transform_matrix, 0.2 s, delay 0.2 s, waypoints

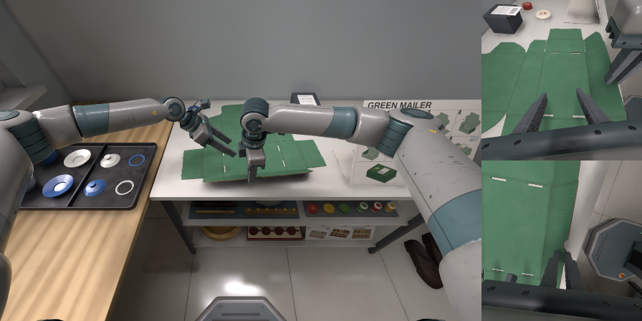R 554 -37 55, 1 0 -100, -99 -13 -1, 14. L 680 41 74, 12 -66 -75, -96 -26 8, 67. Base. Head 0 49. Camera 134 0 623, 66 0 -75, 0 -100 0
right matrix: 0.131 -0.991 0.006 0.554 -0.991 -0.131 0.001 -0.037 0.000 -0.006 -1.000 0.055; gripper: 0.014
left matrix: 0.245 -0.962 0.119 0.680 -0.708 -0.261 -0.656 0.041 0.662 0.076 -0.746 0.074; gripper: 0.067
base: 0.000 0.000 0.000
head: -0.001 0.851

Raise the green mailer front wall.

right matrix: 0.134 -0.991 0.010 0.555 -0.991 -0.134 -0.003 -0.016 0.005 -0.009 -1.000 0.054; gripper: 0.000
left matrix: 0.409 -0.899 0.156 0.694 -0.648 -0.407 -0.643 0.069 0.642 0.162 -0.749 0.096; gripper: 0.094
head: 0.002 0.851
